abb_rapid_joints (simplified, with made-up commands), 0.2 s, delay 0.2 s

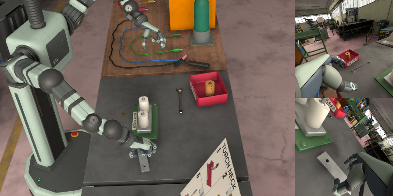R joints 112 21 -4 51 -32 -33 -32, 671 -299 18, 0 1 -100, 82 57 1, 32, tips 13 9 95, 13 70 95, 6 36 62, -8 34 55. L joints 150 49 44 123 39 8 16, 524 154 188, 22 -60 -77, -93 -36 1, 60, tips 13 -3 104, 20 -75 106, 5 -76 106, -9 -34 55. Torso joints 640. Base. Camera 1237 -1260 1247, -36 67 -65, 91 41 -8
T_ROB_R: MoveAbsJ [112.2,20.6,-4.1,51.0,-32.4,-32.8,-31.6], v10, fine, tool0;
T_ROB_R: g_MoveTo 31.7;
T_ROB_R: Set_thumb [13.0,8.8,94.6];
T_ROB_R: Set_index [12.7,70.1,95.5];
T_ROB_R: Set_middle [5.6,36.2,62.1];
T_ROB_R: Set_ring [-8.2,33.7,55.1];
T_ROB_L: MoveAbsJ [149.7,48.6,44.4,122.6,39.3,7.7,16.1], v10, fine, tool0;
T_ROB_L: g_MoveTo 59.7;
T_ROB_L: Set_thumb [12.8,-3.2,104.4];
T_ROB_L: Set_index [19.5,-75.2,105.5];
T_ROB_L: Set_middle [5.2,-75.8,105.7];
T_ROB_L: Set_ring [-8.7,-34.1,55.1];
Set_torso [640.3];
Set_base [0.0,0.0,0.0];

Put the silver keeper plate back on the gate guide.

T_ROB_R: MoveAbsJ [111.1,20.7,-3.9,50.5,-32.4,-32.3,-31.8], v30, fine, tool0;
T_ROB_R: g_MoveTo 25.6;
T_ROB_R: Set_thumb [13.1,14.1,90.7];
T_ROB_R: Set_index [13.0,64.3,90.9];
T_ROB_R: Set_middle [4.6,36.2,62.4];
T_ROB_R: Set_ring [-8.2,33.7,54.7];
T_ROB_L: g_MoveTo 59.9;
T_ROB_L: Set_thumb [12.9,-3.3,104.5];
T_ROB_L: Set_index [19.5,-75.1,105.5];
T_ROB_L: Set_middle [5.1,-76.0,105.7];
T_ROB_L: Set_ring [-8.7,-33.9,54.8];
Set_base [-0.1,0.0,0.0];
